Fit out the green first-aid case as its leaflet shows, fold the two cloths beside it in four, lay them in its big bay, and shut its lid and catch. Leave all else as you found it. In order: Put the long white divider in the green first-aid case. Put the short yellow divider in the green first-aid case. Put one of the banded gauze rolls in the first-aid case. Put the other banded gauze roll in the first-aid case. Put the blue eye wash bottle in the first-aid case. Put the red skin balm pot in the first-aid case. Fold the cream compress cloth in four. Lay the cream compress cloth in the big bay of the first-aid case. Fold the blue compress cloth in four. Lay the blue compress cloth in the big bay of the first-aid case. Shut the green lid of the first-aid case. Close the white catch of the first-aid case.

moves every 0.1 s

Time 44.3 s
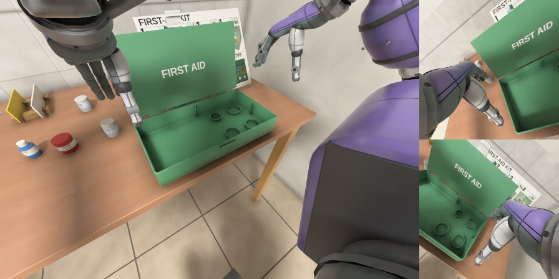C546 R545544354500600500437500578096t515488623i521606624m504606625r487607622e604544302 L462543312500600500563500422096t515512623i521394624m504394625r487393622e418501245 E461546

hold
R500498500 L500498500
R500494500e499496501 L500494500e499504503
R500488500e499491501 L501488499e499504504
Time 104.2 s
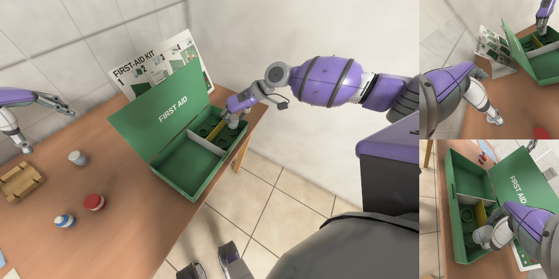C555 R526618354496597523402500482033t516521624i524570626m506569625r490542556e601550301 L406574308500600501473501404096t515512623i521394624m504394625r487393622e381542214 E475555

R500517500
Rt500514498m499493498r500501499
R500500500
hold
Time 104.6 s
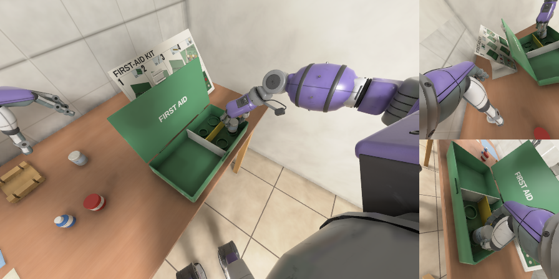C555 R526622354497597523402501483033t516521624i524570626m506569625r490543556e600551302 L406574308500600501473501404096t515512623i521394624m504394625r487393622e381541214 E475555

hold
hold
R499501500
R500504500
R500506500
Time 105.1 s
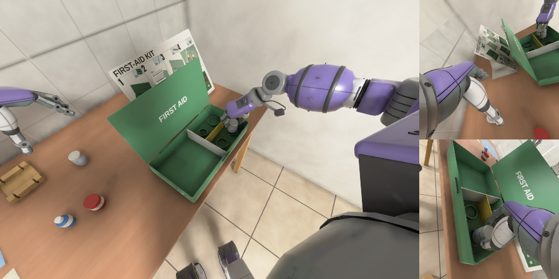C555 R526623354497597523402501483033t515521625i523569626m506569625r490543555e600552302 L406574308500600501473501404096t515512623i521394624m504394625r487393622e381541214 E475555

R500506500499500500500
R501505500
R501506500
R500506500
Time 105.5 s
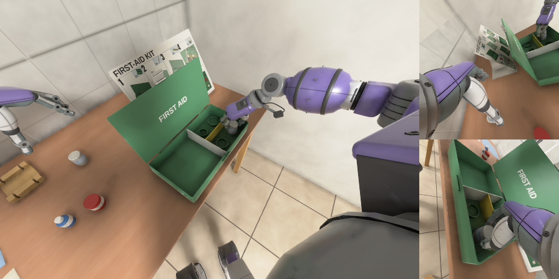C555 R526626354497597522402501482033t515521625i523569626m506569625r490543555e599553302 L406574308500600501473501404096t515512623i521394624m504394625r487393622e381542214 E475555

R500506500
R500505500
R500506500
R500505500
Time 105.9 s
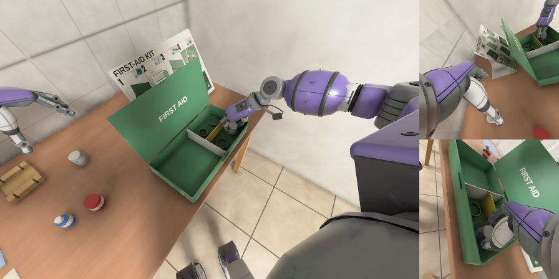C555 R526628355497597522402501483033t515521625i523569626m506569625r490543555e599554302 L406574308500600501473501404096t515512623i521394624m504394625r487393622e381541214 E475555

R500503500
R500500500
hold
hold
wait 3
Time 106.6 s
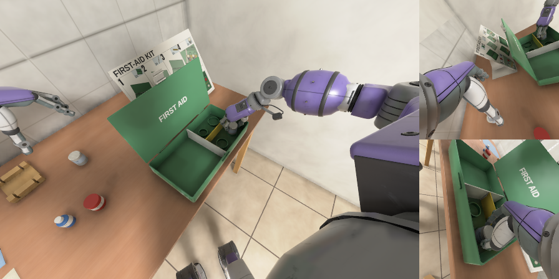C555 R526628355497597522402501483033t515521625i523569626m506569625r490543555e599554302 L406574308500600501473501404096t515512623i521394624m504394625r487393622e381542214 E475555

hold
Li501500500r500508501
Li502500500m501500500r500538496
Lm502500500r502563471
Li502500500r502555450
